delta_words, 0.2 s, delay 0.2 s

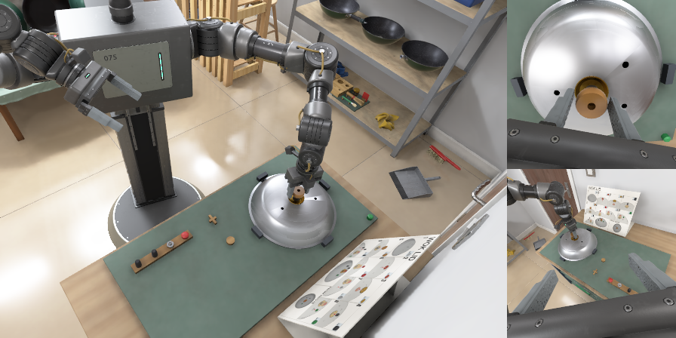R -245 583 637, 82 56 -14, -14 -4 -99, 110. L 248 945 690, 0 100 0, 93 0 37, 53. Base. Camera 1904, 8 77 63, 99 -10 0

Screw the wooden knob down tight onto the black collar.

R right 0 L down 1 away 1 ccw 29 B500500500
